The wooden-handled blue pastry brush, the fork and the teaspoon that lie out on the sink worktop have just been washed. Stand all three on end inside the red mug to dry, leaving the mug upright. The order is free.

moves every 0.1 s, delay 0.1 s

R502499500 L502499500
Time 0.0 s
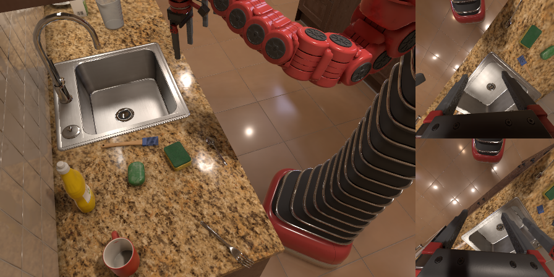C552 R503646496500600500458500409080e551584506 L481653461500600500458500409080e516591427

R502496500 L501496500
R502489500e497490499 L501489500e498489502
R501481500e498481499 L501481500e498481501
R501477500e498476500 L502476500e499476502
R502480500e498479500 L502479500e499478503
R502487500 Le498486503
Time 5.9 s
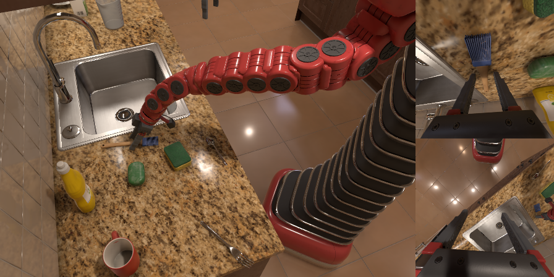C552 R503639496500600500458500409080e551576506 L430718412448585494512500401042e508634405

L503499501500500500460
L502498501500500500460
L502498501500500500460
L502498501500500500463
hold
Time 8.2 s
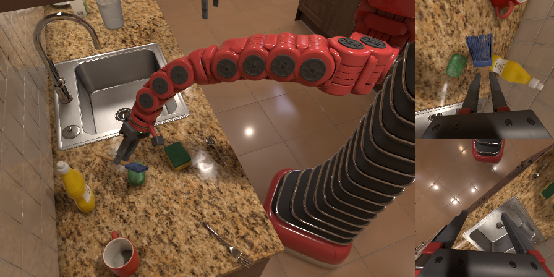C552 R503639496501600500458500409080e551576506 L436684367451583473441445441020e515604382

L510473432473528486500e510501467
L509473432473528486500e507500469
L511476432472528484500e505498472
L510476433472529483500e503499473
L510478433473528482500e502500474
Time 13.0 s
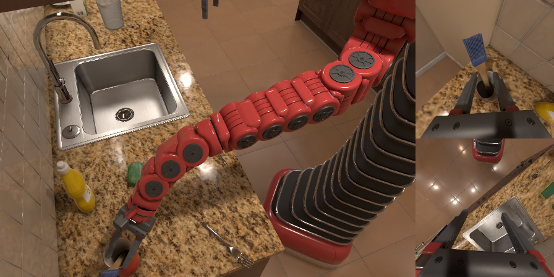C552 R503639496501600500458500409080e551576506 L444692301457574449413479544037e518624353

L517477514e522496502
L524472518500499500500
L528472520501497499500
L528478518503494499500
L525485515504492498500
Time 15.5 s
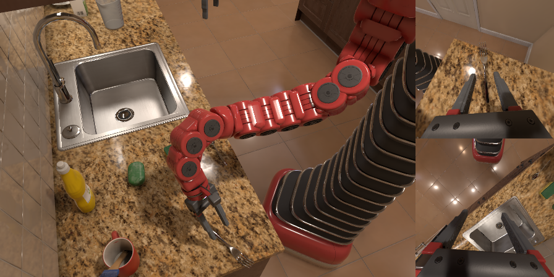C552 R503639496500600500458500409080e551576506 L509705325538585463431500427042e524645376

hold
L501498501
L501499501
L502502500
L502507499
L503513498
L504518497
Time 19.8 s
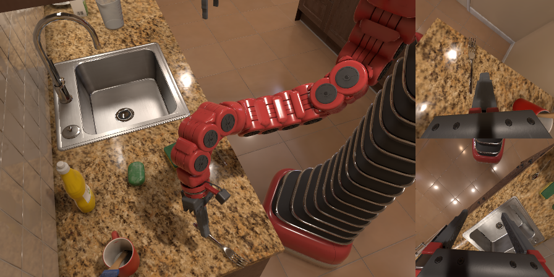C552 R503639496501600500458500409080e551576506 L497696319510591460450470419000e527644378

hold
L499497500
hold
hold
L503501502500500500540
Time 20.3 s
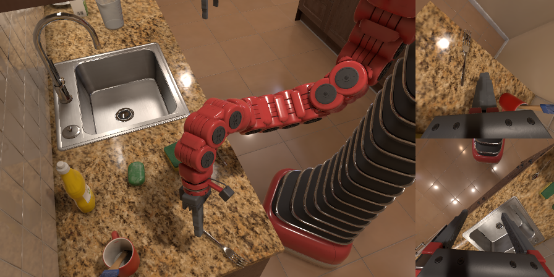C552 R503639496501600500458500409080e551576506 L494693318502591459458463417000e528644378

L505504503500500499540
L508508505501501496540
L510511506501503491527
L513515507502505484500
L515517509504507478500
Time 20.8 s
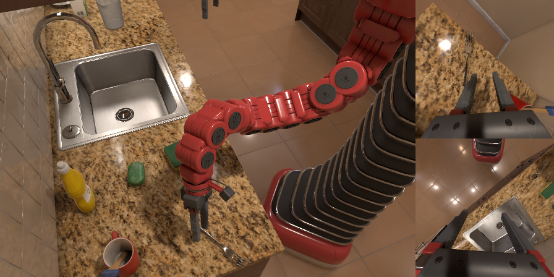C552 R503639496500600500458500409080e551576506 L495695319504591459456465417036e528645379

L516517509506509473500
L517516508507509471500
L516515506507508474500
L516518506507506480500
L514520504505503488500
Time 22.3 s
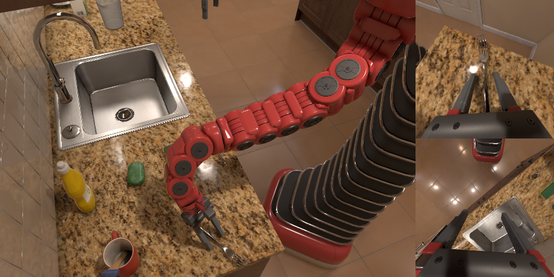C552 R503639496500600500458500409080e551576506 L506719323541585466436501424035e521644366

L502498500
hold
hold
hold
L501491500
L499481500499500501500
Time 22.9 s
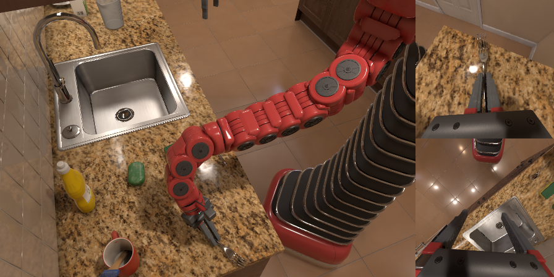C552 R503639496501600500458500409080e551576506 L506719322540585466436500423007e521644366

L492467498498499505500
L486455497496496510500
L477450494493492520500
L472450492492489528500
L469455492492486534500
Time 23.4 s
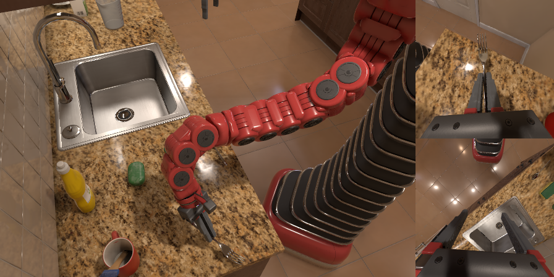C552 R503639496501600500458500409080e551576506 L501706321532588464439491422007e522643370

L467457490493484537500
L464460489495483539500
L462461489498483540500
L460461489500484541500
L459462489503485541500e512495501
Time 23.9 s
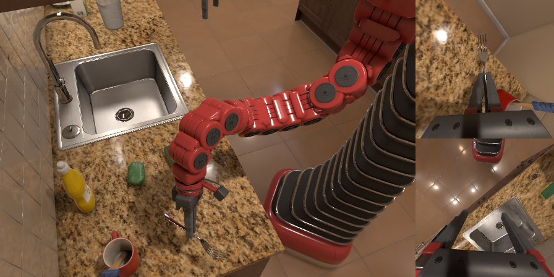C552 R503639496501600500458500409080e551576506 L487690318494592460470461413007e527642375

L459464490506485541500e513496497
L458466490508486541500e513497494
Re499499500 L457466490511487541500e515499491
Re500500500 L457467489513488542500e515502489
L458469490516489541500
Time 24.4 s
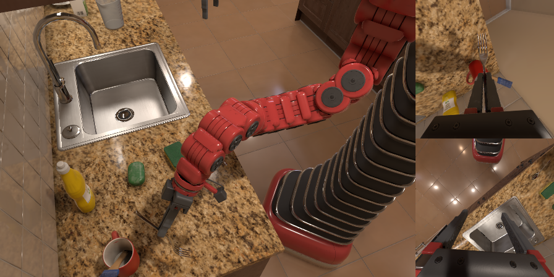C552 R503639496501600500458500409080e551576506 L470677314454580462511463408007e532641373

L459471491518491540500
L460474491517494535500
L463478492514496529500
L471485493510498519500
L480491496506499511500
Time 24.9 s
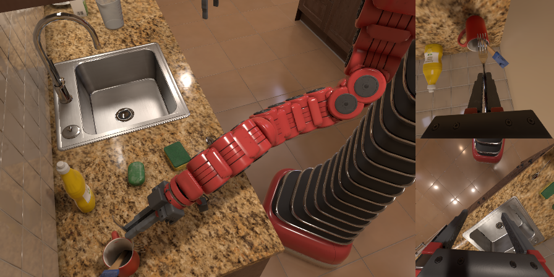C552 R503639496500600500458500409080e551576506 L453666309423556470534496406007e538642365

hold
hold
hold
hold
hold
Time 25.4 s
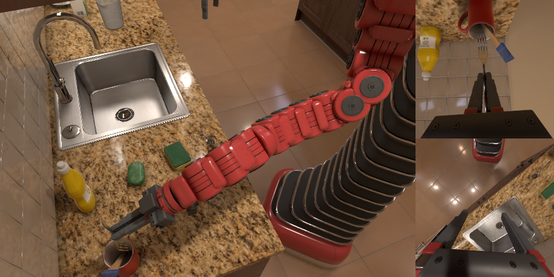C552 R503639496500600500458500409080e551576506 L447664308418550472535505406007e539642361

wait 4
L501505502
L501512501
L501523501
L501531501
L502537501
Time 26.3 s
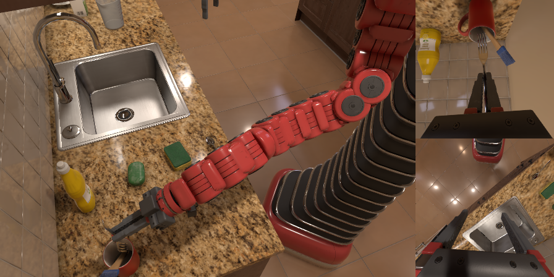C552 R503639496500600500458500409080e551576506 L447668308418550472535504406007e539644361

L502538500
L502537500
L502536501
L503529500
L503524501e506507494
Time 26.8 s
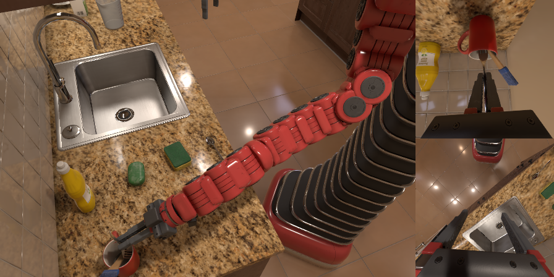C552 R503639496500600500458500409080e551576506 L447682308418550472534504406007e542651359

L502516501
L501509501500500500517
hold
hold
hold
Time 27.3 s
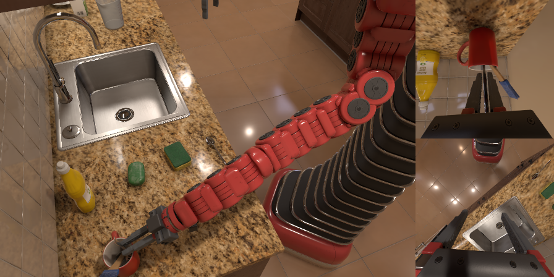C552 R503639496500600500458500409080e551576506 L447691308418550472535504406019e543653358

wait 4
L502498500
hold
hold
L508492503
L514487508
L524481517
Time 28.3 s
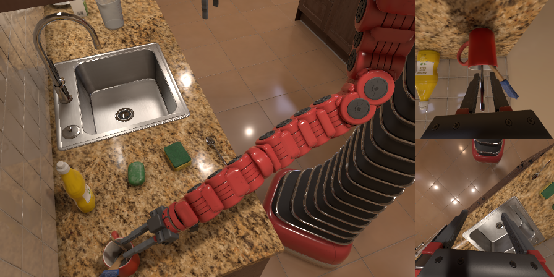C552 R503639496501600500458500409080e551576506 L448690308418550472535504406024e543654358

Re499499499 L532476524499501500500e500497550
L539478533497502496500
L543482540494504491500
L545489545491507484518
L543496548488510478500e497493551
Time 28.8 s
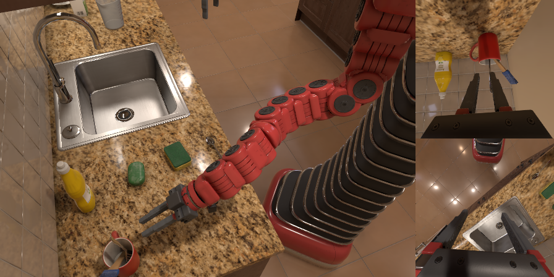C552 R503639496501600500458500409080e551576506 L461682320419552472532498405024e543653378

L541499550486514473500e497497542
L539500553484517470500e495496539
L538501556484520468500e494494537
L538504559485523467500e492490538
L538505560487525467500e491486540
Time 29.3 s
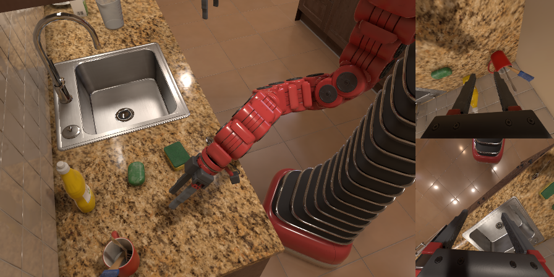C552 R503639496501600500458500409080e551576506 L477683340438574475505471404042e543650396

R502499501 L538508561489526468500e490481543
L537511562492527467500e490478545
L537515562494529467500e492476545
L537516561496531467500e494477542
L536517560498532468500e496484536
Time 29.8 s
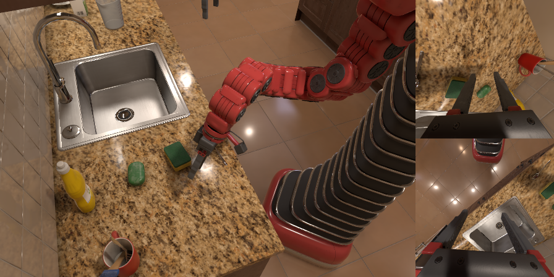C552 R503639496501600500458500409080e551576506 L492688364467592480457467416042e540644414

L536519559500533469500e498489531
L535522558502531471500e503495529
L535526556503528474500e506497526
L531528552503521481500e512505526
L527527542503513488500e516512522
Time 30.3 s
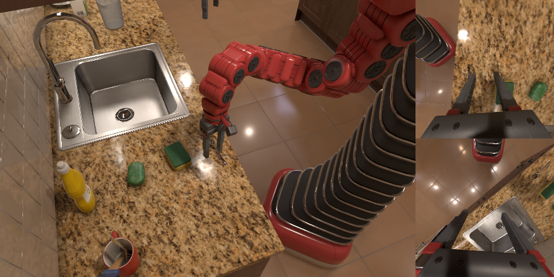C552 R503639496500600500458500409080e551576506 L505698388499599488418493444042e541640427

L519522530e515514516
L513516518
L507509509
L504504504
hold
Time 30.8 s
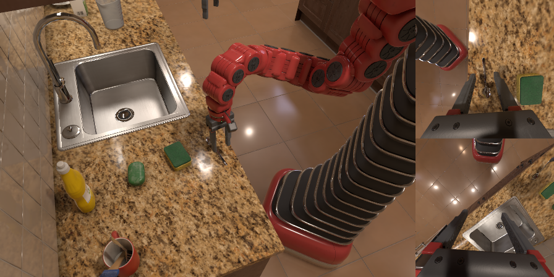C552 R503639496500600500458500409080e551577506 L512705398506599489413500451042e546643434

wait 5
L500499499
hold
hold
L501499500
hold
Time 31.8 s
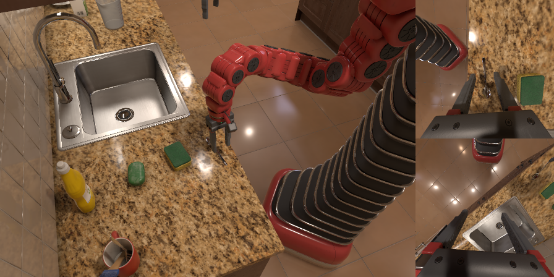C552 R503639496500600500458500409080e551577506 L511706398506599490413500451042e546644434

hold
L499502504
L497505508e501508501
L494511513499500500500e500513501
L493516516
L492521516499500499500
L493523515
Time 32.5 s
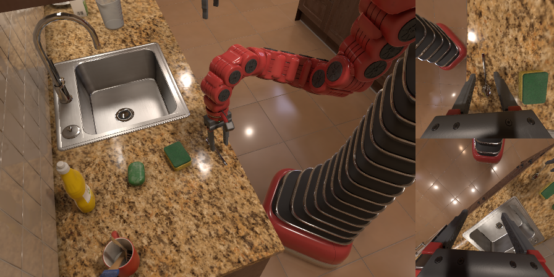C552 R503639496500600500458500409080e551577506 L510708400506599489413500451042e547647434

L495523512
L497520508500499501500
L498515504
L500510502
L501505501
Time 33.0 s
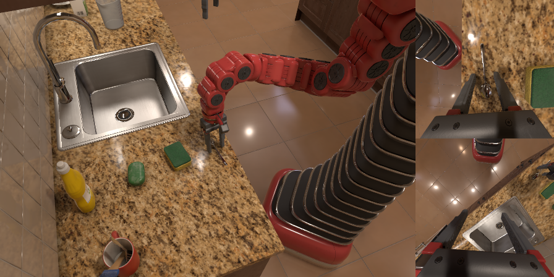C552 R503639496500600500458500409080e551577506 L507718406507599488413500450042e547651434

hold
hold
L501499500500500500460
L501499500500500500460
L501499500500500500460
hold
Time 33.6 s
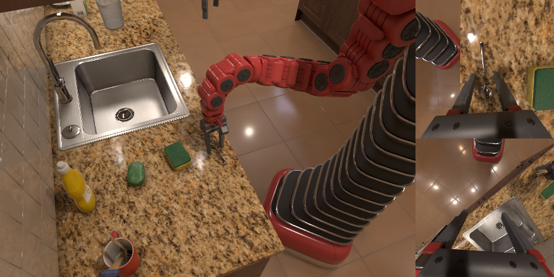C552 R503639496500600500458500409080e551577506 L507719406507599488413500450042e548652434

hold
L501499500500500500473
hold
hold
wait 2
L500491498
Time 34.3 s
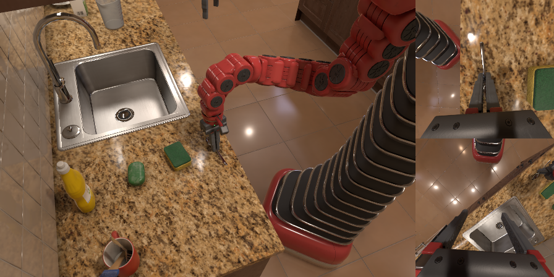C552 R503639496500600500458500409080e551577506 L507720406507599488413500450005e548652434

L497481495
L489469486497496503500
L480460477494490506500
L470457465490482511500
L464458458487475516500
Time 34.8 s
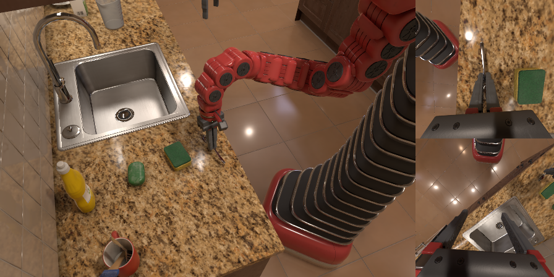C552 R503639496500600500458500409080e551577506 L503710401504599485417495445005e545649433

L461463453486470521500
L459465451485468525500e489496492
L458468449486468527500
L458470448487468529500
L457472447489470530500
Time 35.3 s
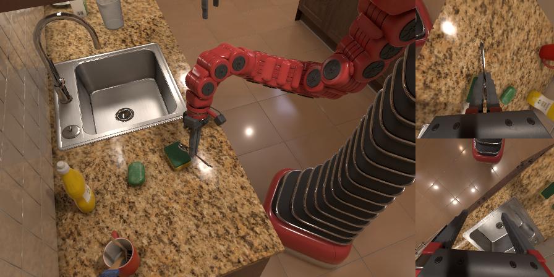C552 R503639496500600500458500409080e551577506 L486696382486593465452463421005e539646429

L457473446491471531500
L456474445492473533500
L456475445494475534500
L456475444495476535500
L457476444496478536500
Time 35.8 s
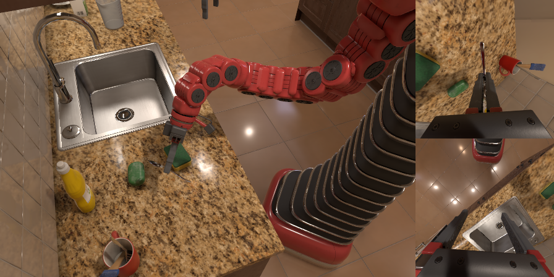C552 R503639496500600500458500409080e551577506 L468686360467577445506444417005e534649420

L458478444498479538500
L459479444499481539500
L460480444500482541500
L461481445501484541500
L462482443502487541500
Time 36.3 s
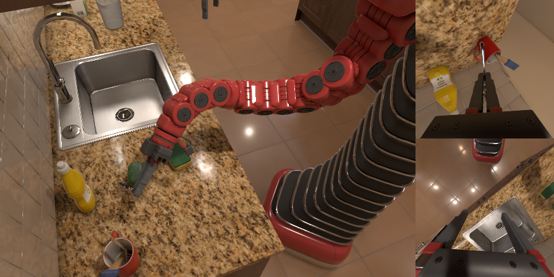C552 R503639496500600500458500409080e551577506 L451677338452554431556458428005e529653405

L464484443502489538500
L470488445502493531500
L476490451502496523500
L484494463502498514500
L492497475
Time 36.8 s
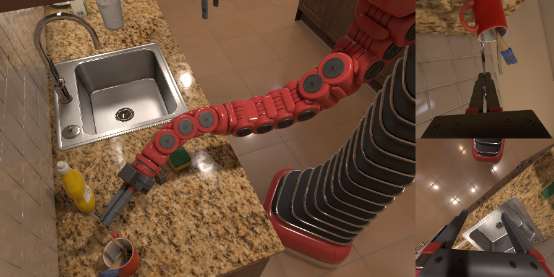C552 R503639496500600500458500409080e551577506 L437672316442532425577490437005e524655386

L497497487
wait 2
L502499500
hold
L502499500500500501500
hold
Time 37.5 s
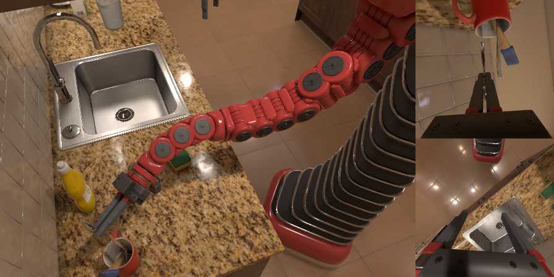C552 R503639496501600500458500409080e551577506 L435672311441530425577494437005e522654381

hold
hold
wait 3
L502497502
hold
hold
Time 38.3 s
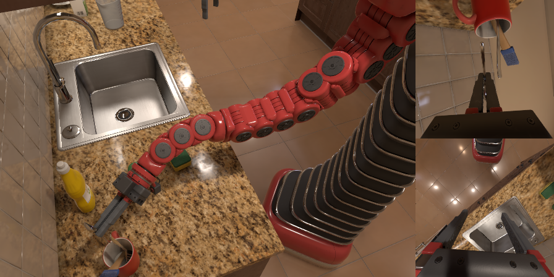C552 R503639496501600500458500409080e551577506 L435672311441530425578495437005e522654381

hold
L502503500
L502509500
L503518500
L503524500
L504529499
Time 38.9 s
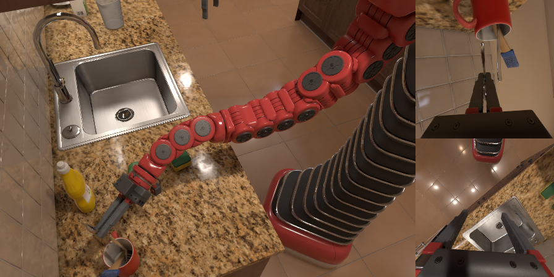C552 R503639496500600500458500409080e551577506 L435674311441530425578494437005e523655381

L504531499
L504531500
L503528500
L503523500
L503518500
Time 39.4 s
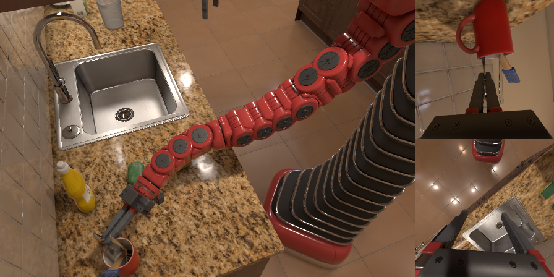C552 R503639496500600500458500409080e551577506 L436687311441529425578494437005e523658380

L503512500
L502507501500500500512
hold
hold
hold
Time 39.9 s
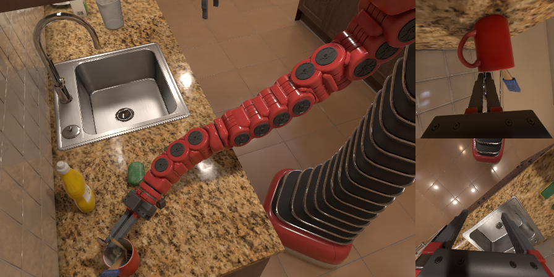C552 R503639496500600500458500409080e551577506 L436693310441529425578494437013e521658380

hold
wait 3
L503497500
hold
hold
L503497501
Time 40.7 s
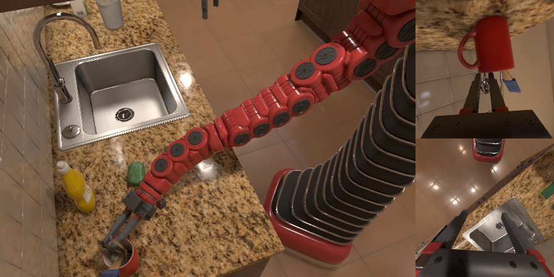C552 R503639496501600500458500409080e551577506 L436693310441530425578494437017e521658380

hold
hold
hold
L506494505
L510490511
